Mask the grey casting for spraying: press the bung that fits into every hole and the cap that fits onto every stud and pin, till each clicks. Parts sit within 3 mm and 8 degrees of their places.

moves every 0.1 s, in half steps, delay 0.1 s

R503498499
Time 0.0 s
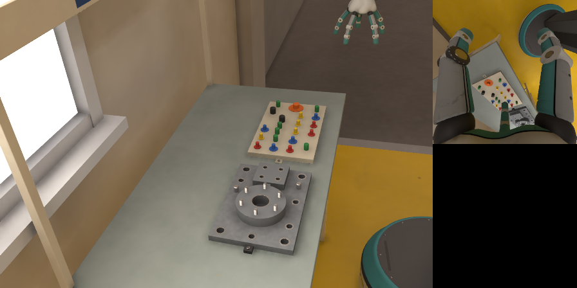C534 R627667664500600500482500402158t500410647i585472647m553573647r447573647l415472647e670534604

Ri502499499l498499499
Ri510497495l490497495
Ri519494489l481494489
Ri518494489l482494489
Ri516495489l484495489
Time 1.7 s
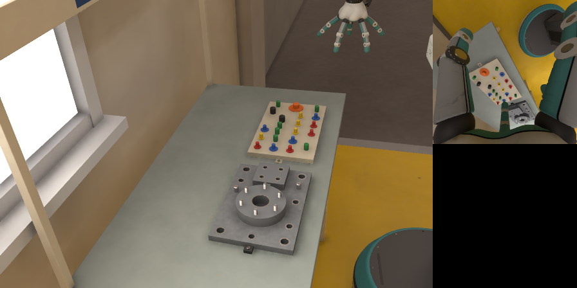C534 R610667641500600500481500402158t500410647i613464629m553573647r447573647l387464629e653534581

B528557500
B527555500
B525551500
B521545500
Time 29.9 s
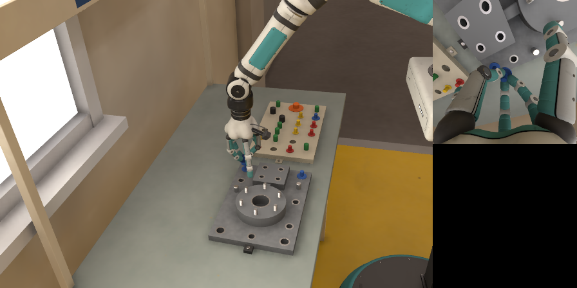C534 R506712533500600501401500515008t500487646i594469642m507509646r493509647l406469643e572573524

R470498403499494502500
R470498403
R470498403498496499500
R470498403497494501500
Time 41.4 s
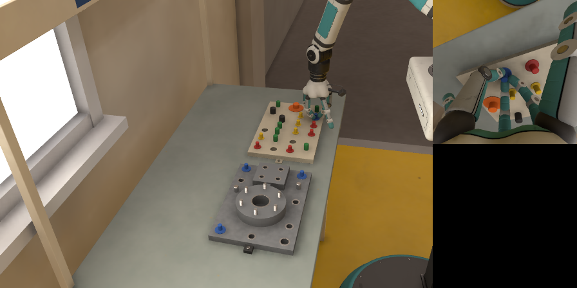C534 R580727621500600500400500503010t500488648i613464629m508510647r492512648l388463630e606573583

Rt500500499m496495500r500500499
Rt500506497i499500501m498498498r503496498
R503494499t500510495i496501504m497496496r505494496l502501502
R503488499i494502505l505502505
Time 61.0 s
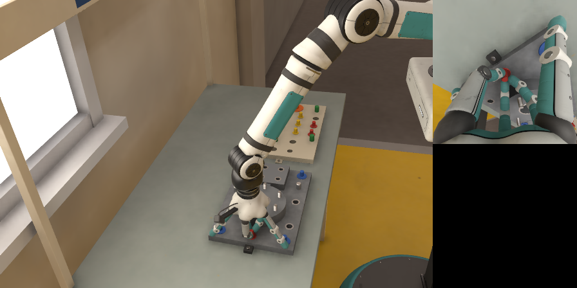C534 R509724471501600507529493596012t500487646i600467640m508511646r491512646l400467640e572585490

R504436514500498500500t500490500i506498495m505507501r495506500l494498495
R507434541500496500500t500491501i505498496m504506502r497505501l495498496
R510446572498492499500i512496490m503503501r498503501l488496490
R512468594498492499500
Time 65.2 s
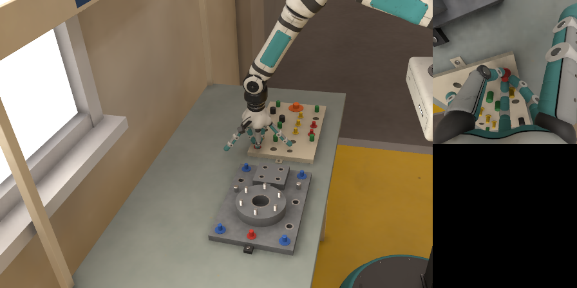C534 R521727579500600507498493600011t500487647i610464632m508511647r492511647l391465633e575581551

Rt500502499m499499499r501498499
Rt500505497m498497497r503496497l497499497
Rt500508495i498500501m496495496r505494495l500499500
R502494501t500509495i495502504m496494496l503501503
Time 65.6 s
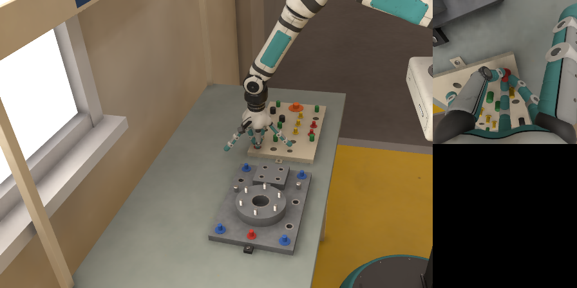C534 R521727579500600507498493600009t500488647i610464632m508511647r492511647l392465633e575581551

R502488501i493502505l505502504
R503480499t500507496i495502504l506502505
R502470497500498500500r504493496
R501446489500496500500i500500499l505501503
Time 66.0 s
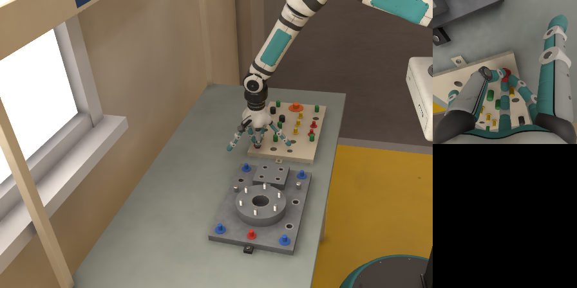C534 R521724579500600507498493600008t500489646i599468640m508510646r493510647l397467637e576578550

R505428475500492500500
R510428446500486500500
R516442417500482500500i502499498m496495497r504494496l504502503
R517462400500480500500l505502503
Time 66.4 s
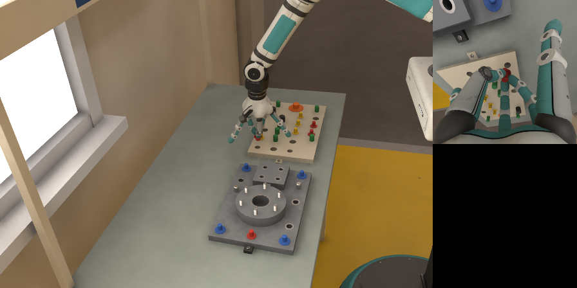C534 R522711570499600507490493599008t500489646i596469643m508510646r493510647l401468640e581565542

R517478392498478499500
R518490391498478499500l502500501
R519496392498480499500l502501501
R519498392498480499500
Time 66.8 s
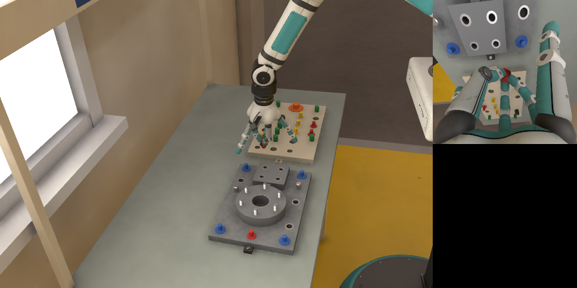C534 R526707547498600507474493596008t500489646i595469643m508510646r493510647l406469643e582558530

R518498391500478500500
R519498392500478500500
R519500392498480499500m496496497l502500501
R518498393498480499500
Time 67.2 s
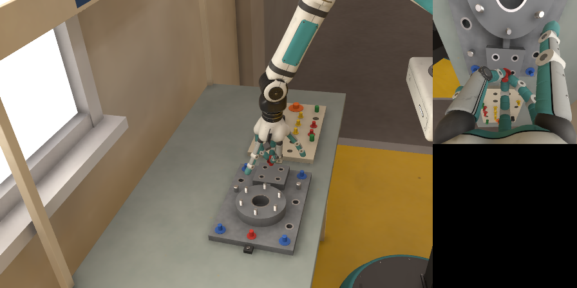C534 R529707522497600507459493591008t500489646i595469643m508510646r493510647l407470644e583556516

R518498393498478499500
R519502392497478501500
R518508393497480501500
R518516398500480500500
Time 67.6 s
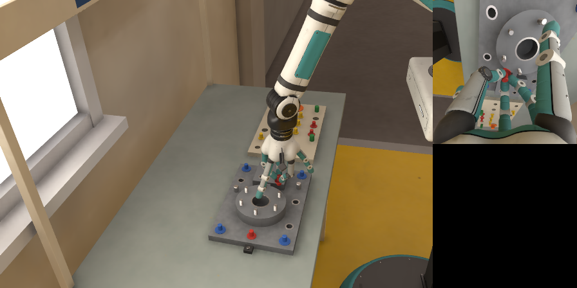C534 R533707498496600506445493583008t500489646i595469643m507510646r493510647l409470645e585556503

R517526409500480500500
R513538432497482501500
R509544455497486501500
R506538478500492500500
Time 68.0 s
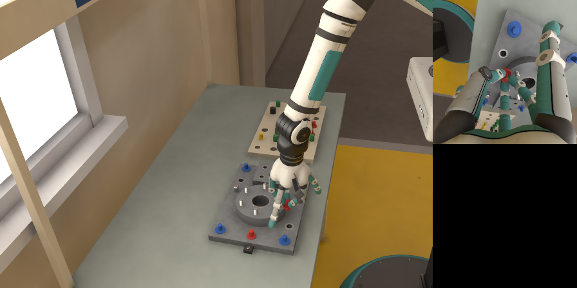C534 R536714480496600506434493574008t500489646i595469643m507510646r493510647l409470645e583562492

R504526493500496500500
R503512499
hold
hold
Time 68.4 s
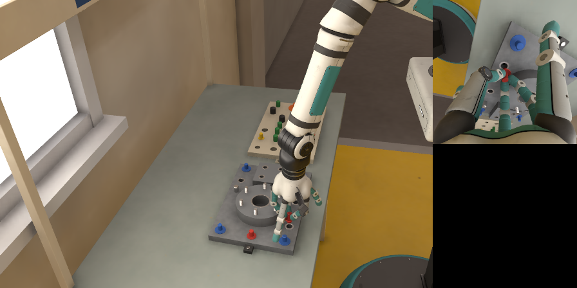C534 R536719478495600506431493572008t500489647i595469643m508510646r493510647l409470645e581565491

hold
hold
hold
R503498504
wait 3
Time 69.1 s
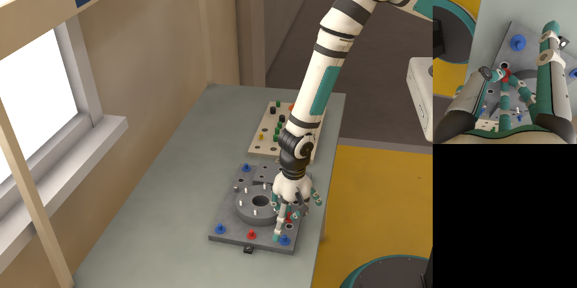C534 R536719478495600506432493573009t500488647i595469643m508510646r493510647l409470645e581565491

R501504503
R502512501501500498500
R503516502
R503516502r505493495
R502512501
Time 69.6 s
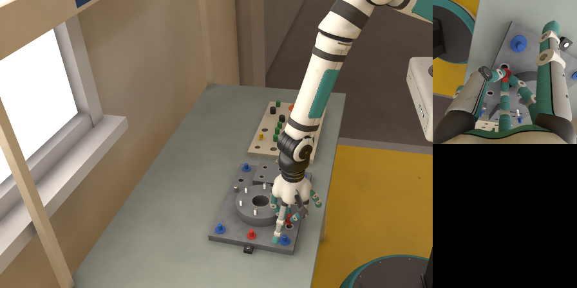C534 R536722478496600506431493572009t500488647i595469643m508510646r493510647l409470645e580568490

R502508501
R503506502
R503504502
hold
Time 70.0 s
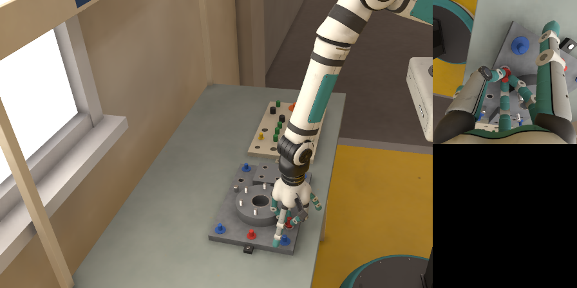C534 R536724478496600506431493572008t500488647i595469643m508510646r493510647l409470645e579569490

hold
R501506503t500510495i506498496m495494496r506491494l500500499
R501510503t500516490m491489492r509487490l499500499
R502514501t500520486m489486489r511483487l500500499
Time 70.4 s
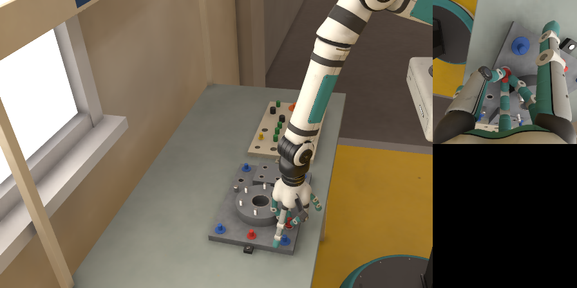C534 R536725478496600506431493572008t500489646i596469643m507510646r493510646l409470645e578570490

R502516501l501500500
R503516504i502499498
R504520505t500519488l501501501
R504524505
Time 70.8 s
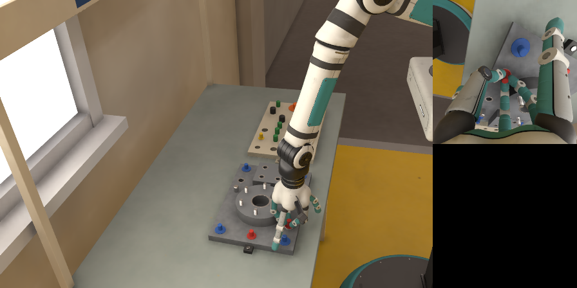C534 R536727478496600506431493572007t500489646i597468642m507509645r493510646l410470644e577572490

R503520502t500520487i503499498m490486489r511485489l501501501
R503522502
R503520504
R503510504
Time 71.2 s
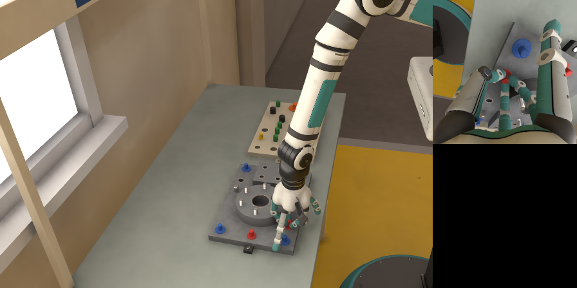C534 R536728478496600506431493572007t500490645i597468642m507510645r493510646l411471645e577572490

R503500504
R503496504
R503494504
hold
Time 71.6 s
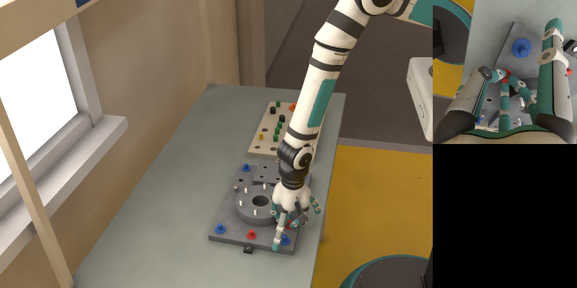C534 R536727478496600506431493572007t500489646i597468642m507510645r493510646l411471645e578572490

R503494502
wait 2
R503496502t500516490m492489492r509488491
R501498503t500506497i501500500m497496498r503496498
Rt500499500m500501500r499500500
R503494502r500501500
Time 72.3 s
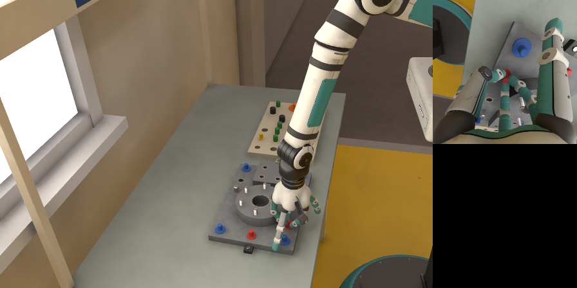C534 R536727478496600506431493572009t500488647i597468642m508510646r492511647l411471645e578571490

R503486502t500500499m500501499r500501499
R503474504t500500499i499500501m500501499r500501499
R503456511500498500500t500497499i500500501m502502499r498502499l498499499
R508446523500496500500t500492499i505498496m504505500r496505500l491497495
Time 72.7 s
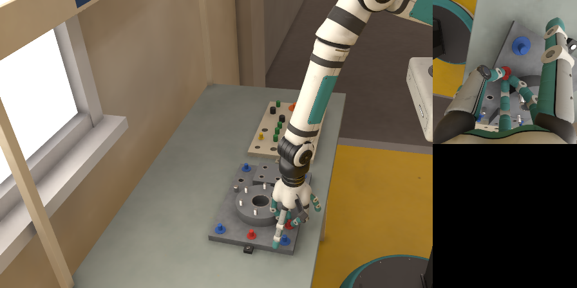C534 R536723479496600506431493572011t500487646i598468641m508512645r492512646l411471645e580567491

R519452552498494499500t500492501i508498494m505506501r495506501l487496492
R526464581498492499500t500494501i512496491l487496492
R530480597500490500500i512496491l488496491
R531492600500490500500i508498494l490497493
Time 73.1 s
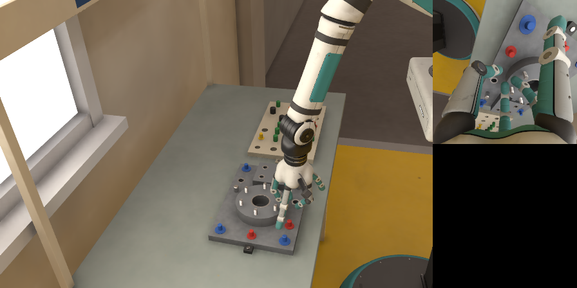C534 R540714492496600505428494569027t500479646i604466637m513517646r488517647l398467638e584558501

R532498598500492500500i504499496l492497494
R534500599502492501500i504499496l495498496
R533498601502490501500l497499497
R533498601500490500500
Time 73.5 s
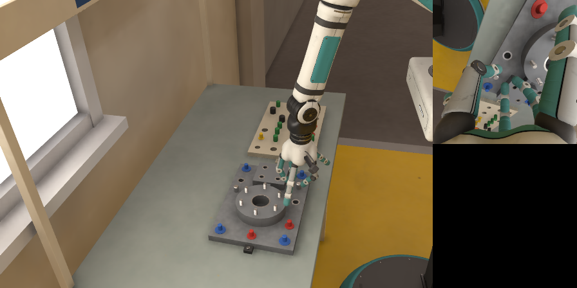C534 R547714513495600505423494563028t500478647i610464631m513518646r487518647l389464631e584555515

R531498600500490500500l497499497
R531498600502490501500l498499498
R531498600502490501500
R531498600500492500500l497499497
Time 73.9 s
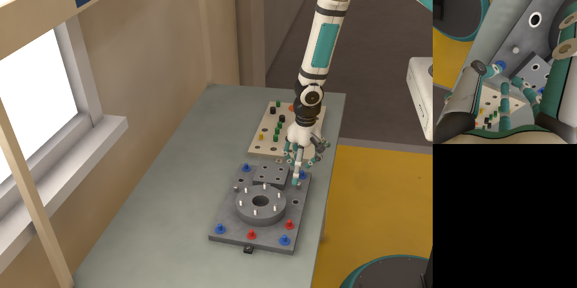C534 R554714535495600504418493557028t500478647i612464629m513518646r487518647l389464631e587554530

R533498601500492500500
R533498601503490499500
R531498600503490499500
R531498600500490500500
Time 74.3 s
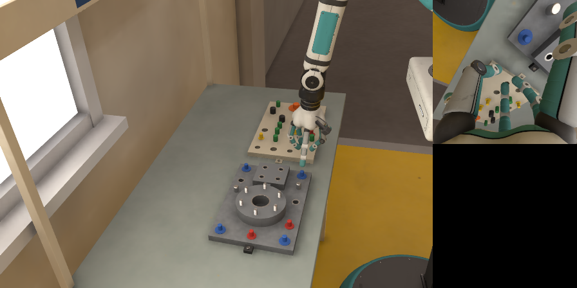C534 R560714557495600504414493551028t500478647i612464629m513518646r487518647l389464631e591554545

R533498601500490500500
R531498600502490501500
R530500595502490501500
R529504587500490500500
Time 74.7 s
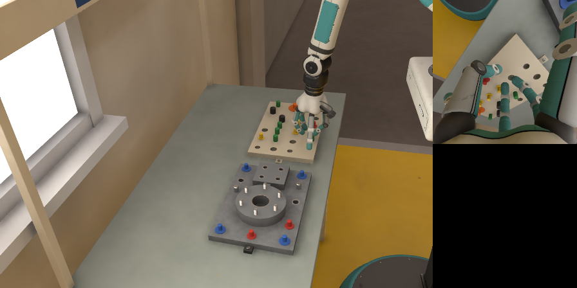C534 R567714579494600503411493545028t500478647i612464629m513518646r487518647l389464631e598555559

R525514569500490500500
R517522551502492501500
R511522529503496499500
R507518513
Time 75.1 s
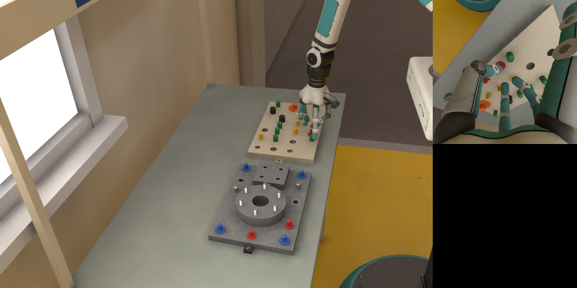C534 R571718593493600502408493539028t500478647i612464629m513518646r487518647l389464631e600560567

R503510502
hold
hold
hold
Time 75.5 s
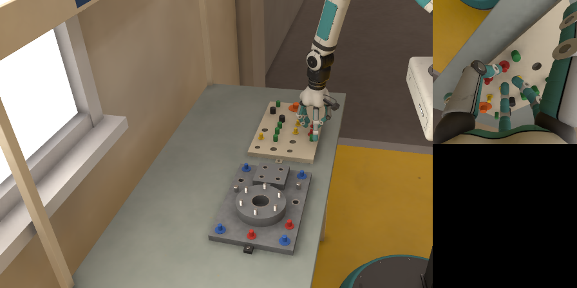C534 R571720594494600503408493539028t500478647i612464629m513518646r487518647l389464631e600561568

hold
hold
R502498497
hold
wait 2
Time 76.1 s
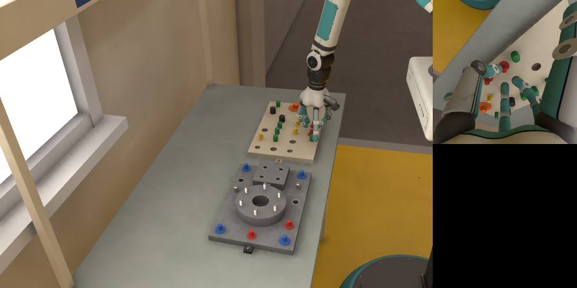C534 R571720593494600503408493539028t500478647i612464629m513518646r487518647l389464631e600561567

R500514500t500503500m498498500r502497500l498500498
R500528500t500505500m497497500r503495500
R503532499t500505500m497497500
R503524499t500505500m497496500r504495499l498499498
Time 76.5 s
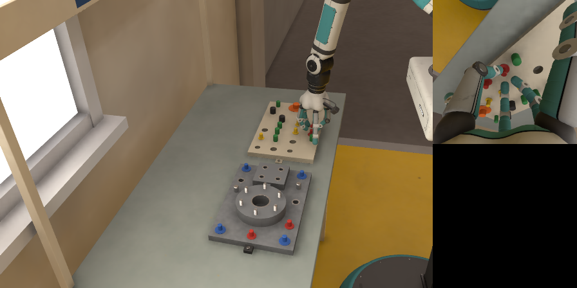C534 R571725593494600503408493539020t500482647i612464629m511516646r489514647l389465631e598565569

R503516499t500505500m498496500r504495499
R501510498t500505500m498496500
Rt500505500m497496500r503496500
Rt500500499m497496500r499500500
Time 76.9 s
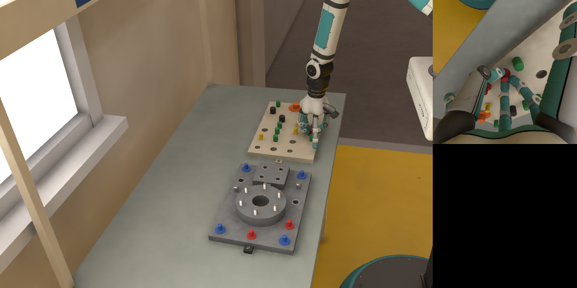C534 R571727593494600503408493539011t500487647i612464629m509512647r492511647l389464631e597567570

Rt500499499m497496500r500500499
Rm497496500r500500499
R502498501t500505498m499499498r503496498
R502494501t500509497i496501504m498497497r504494497l502501502
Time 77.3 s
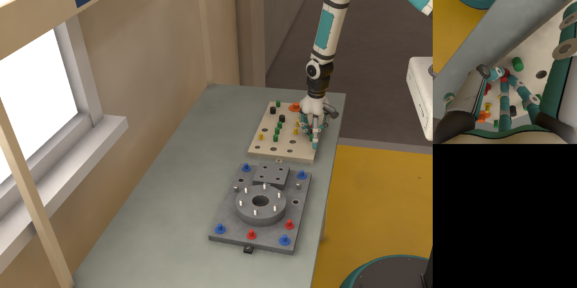C534 R571727593494600503408493539010t500486647i612464629m507509647r492511647l388464630e597567570

R502488501t500506498i495502505m499499498r503496499l504501503
R503480499t500505498i494502505m498498498r503496498l505501504
R503470495500498500500t500505497i494502505m498497497r503495497l504501504
R497454480500494500500t500506497i494502505m497496497r503494496l506502505
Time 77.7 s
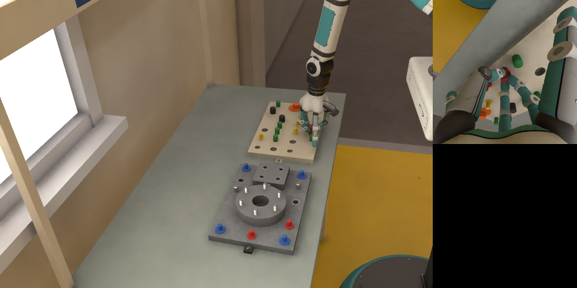C534 R571723593494600503408493538008t500488647i606466635m507510646r493511647l393465634e598564569

R489442462500488500500i494502505r503494497l506502505
R480452434500484500500i494502504l504501503
R474472407498482499500i498501502r503494497
R471488397498482499500i499500501l501500500
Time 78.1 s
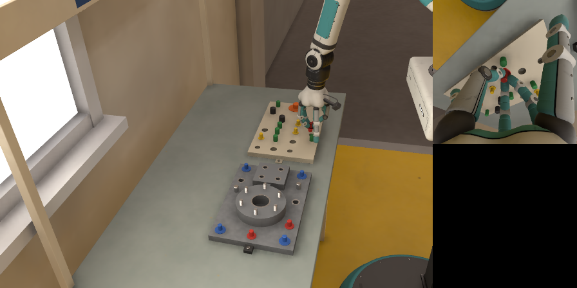C534 R567714579494600502404493528008t500488647i600468640m507509646r493510647l399467639e598555558

R471496397500482500500t500507496i497501502m497496498r504493496
R471498397499480502500t500508496i498500501
R471498397499480502500i499500500l498500499
R469498396500482500500m497495497r504492496
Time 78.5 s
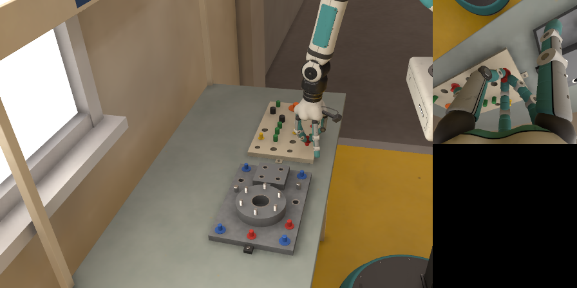C534 R560714557493600502401493514008t500488647i595469643m507509646r493510647l403468642e591553544

R469498396498482499500
R471498397497480501500
R471498397497480501500
R471498397499482502500
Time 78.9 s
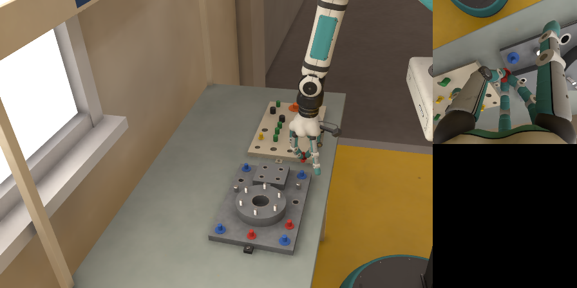C534 R553714534494600500400494500007t500488647i595469643m507509646r493510647l400468640e587553529

R470498398499482502500
R471500401498482499500
R472502406498480499500
R478512424499480502500
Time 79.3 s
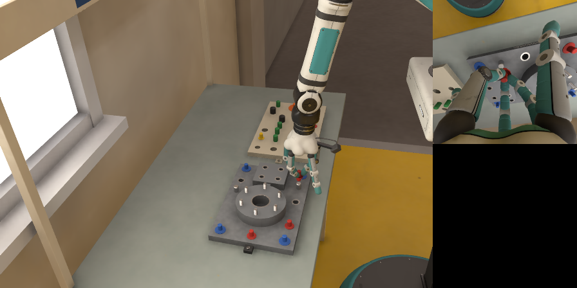C534 R547714512494600500401494486007t500488647i595469643m507509646r493510647l400468640e584555514

R484520443499484502500
R491522467497490501500
R498518487497494501500
R501510498m497496498r504491495
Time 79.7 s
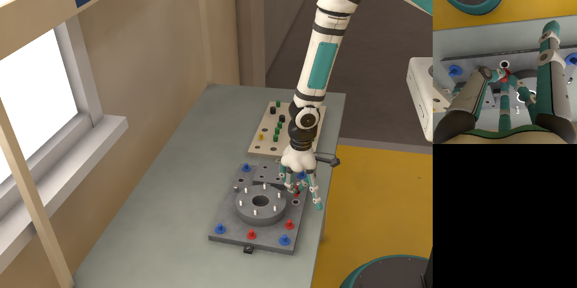C534 R544719503493600499403493477007t500488647i595469643m507509646r493510647l400468640e581560509

hold
hold
hold
hold
hold
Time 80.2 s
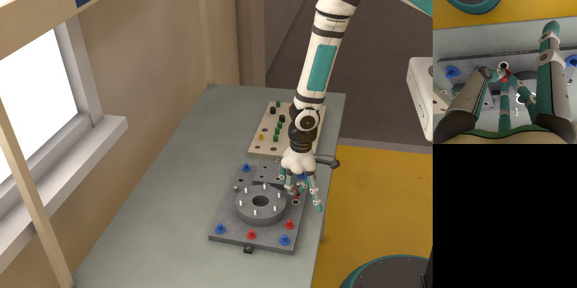C534 R544719503493600498403493477008t500488647i595469643m507509647r493510647l400468640e581560509

R503498504
hold
hold
hold
R503506499506500497500
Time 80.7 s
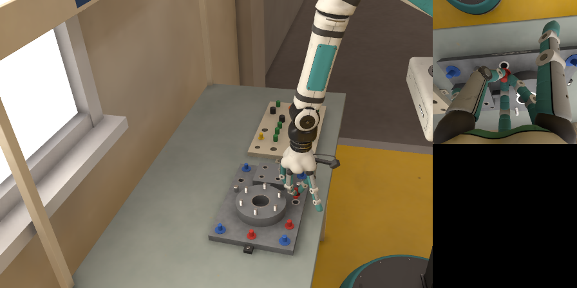C534 R544719503493600498403493477008t500488647i595469643m507509647r493510647l400468640e581560509

R500514500510500494500
R500518500508500498500
R501516503
R502512501
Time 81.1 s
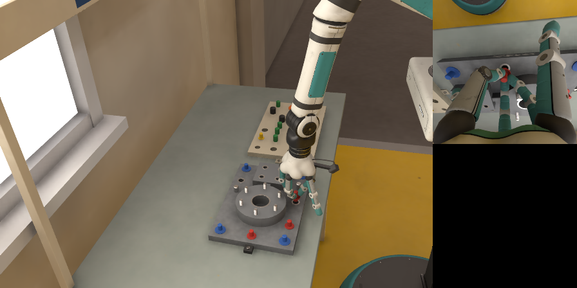C534 R544723503496600504403497476008t500488647i595469643m507509647r493510647l400468640e578564506

R502508501t500508496m498496497r504490494
R502506501
R502504501
hold
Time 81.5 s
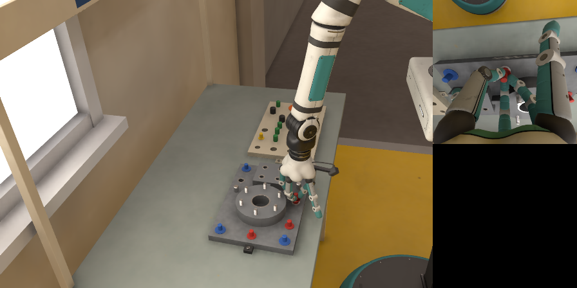C534 R544725503496600504403497477008t500487647i595469643m507508646r493509647l400468640e578565506

hold
R501506503t500511494i505498496m497496497r505489493
R501512503t500517489i506498496m493491494r508485489l499499499
R502514501t500521486m491488491r511482486
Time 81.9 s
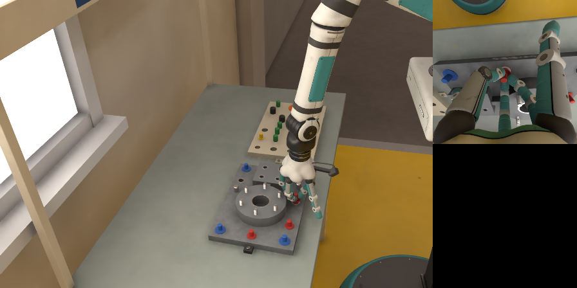C534 R544726503496600504403497477007t500488647i595469643m507508646r493509646l400468640e577566506

R502514501r511481486
R502518501i503499498l499500499
R500522500t500521486m490487490r512485489l499500499
R500526500
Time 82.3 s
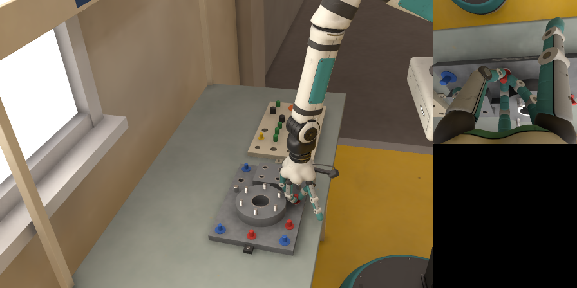C534 R544727503495600504403496477006t500488647i599468641m506507645r493509646l403468642e576567506

R501528503
R501524503
R501522503
R501512503
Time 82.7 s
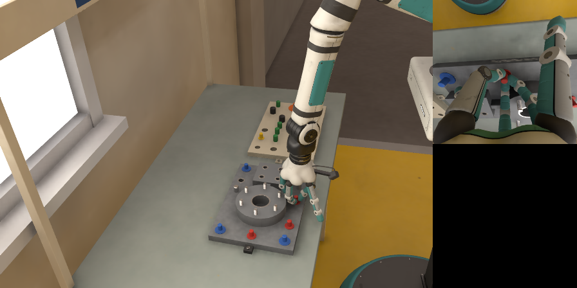C534 R544728503496600504403497477007t500489646i600467640m507508646r494510646l405469643e576568506

R501502503
R501498503
R501494503
hold
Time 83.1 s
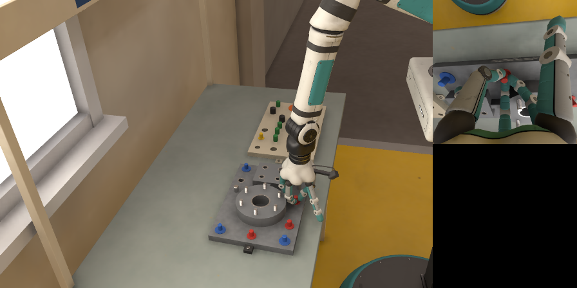C534 R544727503496600504403497477007t500488646i600467640m507508646r494510647l405469643e576567506

hold
Rt500516490m491489492r509488491l496499498
R501498503t500506497m497496497r503496497l499500499
Rt500499500m500501500r499500500l501500500
R503494504m500501500r500501500l501500501
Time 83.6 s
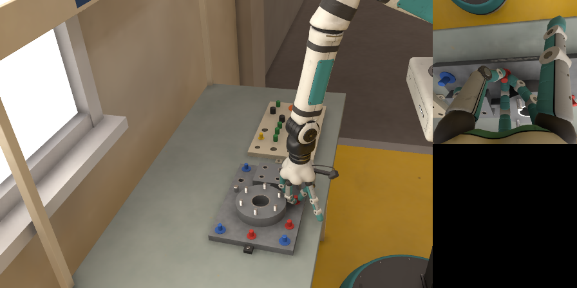C534 R544727503496600504403497477008t500488647i600467640m507509646r493510647l404469642e576567506

R503486504m500501500r500501500
R504476505t500500499r500501499
R508462518500492500500t500498499i502499498m501502499r498503499l498499499
R512454539499484497500t500493500i506498496m504505499r495505500l493498495
